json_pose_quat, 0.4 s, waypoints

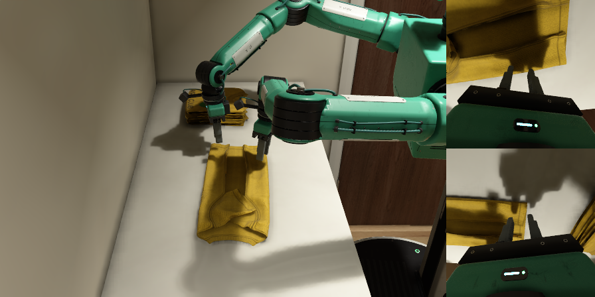R 674 -47 49, -10 7 -99, 26 -96 -9, 31. L 529 41 53, 10 5 -99, -30 -95 -8, 32. Base. Camera 492 1264 862, 11 -83 -54, -99 -12 -1
{"right": {"position": [0.674, -0.047, 0.049], "rotation": [0.040, -0.989, -0.134, 0.045], "gripper": 0.031}, "left": {"position": [0.529, 0.041, 0.053], "rotation": [0.035, -0.986, 0.155, -0.046], "gripper": 0.032}, "base": [0.000, 0.000, 0.000]}

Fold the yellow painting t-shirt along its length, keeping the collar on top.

{"right": {"position": [0.684, -0.049, 0.047], "rotation": [0.044, -0.997, -0.031, 0.048]}, "left": {"position": [0.539, -0.030, 0.048], "rotation": [0.043, -0.997, 0.027, -0.064]}}
